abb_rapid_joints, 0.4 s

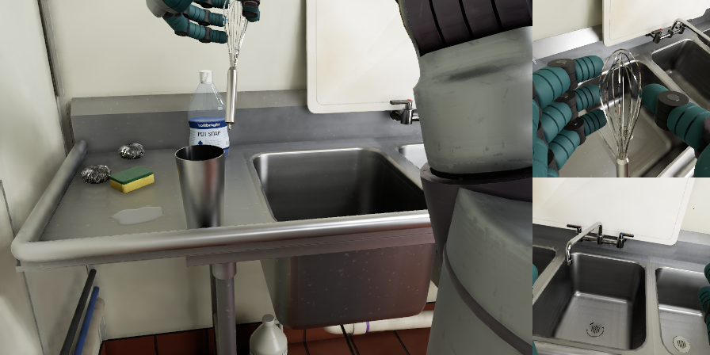R joints 5 33 -15 133 110 69 -93, 675 -52 1250, 64 76 -14, 77 -62 13, 202, tips 0 -119 232, 37 116 235, 0 116 235, -37 116 235. L joints -2 -40 -79 126 37 41 -16, 255 700 1319, 90 5 -42, 14 -97 18, 48, tips 0 39 232, 37 -32 235, 0 -37 235, -37 -31 234. Torso joints 237. Camera -501 82 1385, 75 53 -40, 58 -82 0
T_ROB_R: MoveAbsJ [5.3,32.9,-14.8,133.2,110.2,68.6,-93.2], vmax, fine, tool0;
T_ROB_R: g_MoveTo 201.7;
T_ROB_R: Set_thumb [0.0,-119.0,232.1];
T_ROB_R: Set_index [36.8,116.3,234.7];
T_ROB_R: Set_middle [0.0,116.3,234.7];
T_ROB_R: Set_ring [-36.8,116.3,234.7];
T_ROB_L: MoveAbsJ [-1.7,-40.1,-79.0,125.6,36.7,41.3,-16.4], vmax, fine, tool0;
T_ROB_L: g_MoveTo 48.0;
T_ROB_L: Set_thumb [0.0,39.4,232.0];
T_ROB_L: Set_index [36.8,-32.1,234.5];
T_ROB_L: Set_middle [0.0,-37.0,235.0];
T_ROB_L: Set_ring [-36.8,-30.6,234.0];
Set_torso [236.7];

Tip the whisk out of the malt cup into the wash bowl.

T_ROB_R: MoveAbsJ [5.4,33.0,-14.8,133.1,110.0,68.7,-93.2], vmax, fine, tool0;
T_ROB_L: MoveAbsJ [-0.6,-23.4,-70.8,123.7,37.9,39.7,-3.2], vmax, fine, tool0;
T_ROB_L: g_MoveTo 33.3;
T_ROB_L: Set_thumb [0.0,23.1,227.4];
T_ROB_L: Set_index [36.9,-25.8,232.6];
T_ROB_L: Set_middle [0.0,-24.3,231.9];
T_ROB_L: Set_ring [-36.9,-26.3,232.8];
Set_torso [237.6];
